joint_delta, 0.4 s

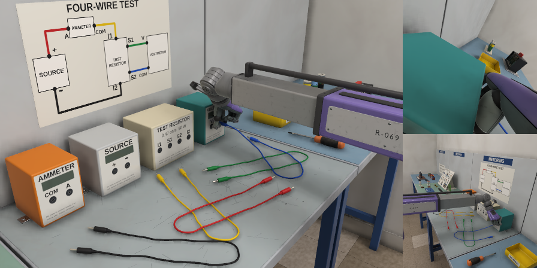R joints 30 90 239 -37 -78 93, 676 -484 50, 18 -8 -98, -42 -91 0, 7, tips 15 28 105, 18 67 105, 7 33 74, -8 29 69, -17 30 60. Torso joints 628. Base. Camera 410 664 532, 26 -88 -40, -96 -28 0

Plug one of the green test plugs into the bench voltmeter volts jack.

R501504490501497497509t502493500i498507500m500502509r499502508l500502511 B500500500
